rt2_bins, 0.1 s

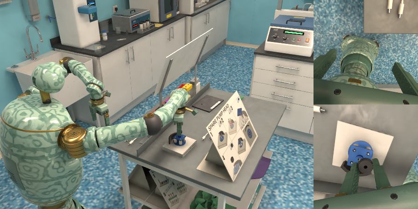R 622 -326 119, -1 0 -100, -80 -60 1, 27. L 349 -6 169, 0 0 -100, 0 -100 0, 110. Base. Camera -362 -1193 1030, 60 63 -49, 71 -71 -4

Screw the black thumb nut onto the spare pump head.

0 130 129 127 129 128 145 206 128 128 128 128 128 128 0 128 128 128
